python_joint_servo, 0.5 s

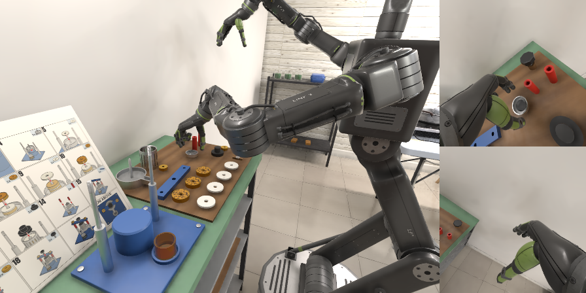R joints 118 43 -84 87 -96 89 -137, 548 -222 415, 0 0 -100, 100 0 0, 96, tips 15 -12 123, 21 106 124, 4 106 125, -13 107 122, -28 104 102. L joints 64 29 -74 91 36 -74 62, 576 99 56, -1 -1 -100, -100 0 1, 69, tips 15 -5 124, 24 -89 125, 6 -89 125, -10 -41 65, -21 -39 60. Torso joints 456. Base. Camera 193 816 416, 32 -85 -41, -93 -37 4
right.servo_j([2.061, 0.758, -1.471, 1.519, -1.684, 1.557, -2.386])
right.gripper.move(0.096)
right.move_thumb(0.015, -0.012, 0.123)
right.move_index(0.021, 0.106, 0.124)
right.move_middle(0.004, 0.106, 0.125)
right.move_ring(-0.013, 0.107, 0.122)
right.move_little(-0.028, 0.104, 0.102)
left.servo_j([1.122, 0.503, -1.288, 1.591, 0.625, -1.299, 1.088])
left.gripper.move(0.069)
left.move_thumb(0.015, -0.005, 0.124)
left.move_index(0.024, -0.089, 0.125)
left.move_middle(0.006, -0.089, 0.125)
left.move_ring(-0.010, -0.041, 0.065)
left.move_little(-0.021, -0.039, 0.060)
torso.move(0.456)
base.move(0.000, 0.000, 0.000)

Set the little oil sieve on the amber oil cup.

left.servo_j([1.102, 0.502, -1.294, 1.576, 0.608, -1.275, 1.090])
left.gripper.move(0.060)
left.move_thumb(0.015, -0.010, 0.124)
left.move_index(0.024, -0.084, 0.125)
left.move_middle(0.006, -0.084, 0.125)
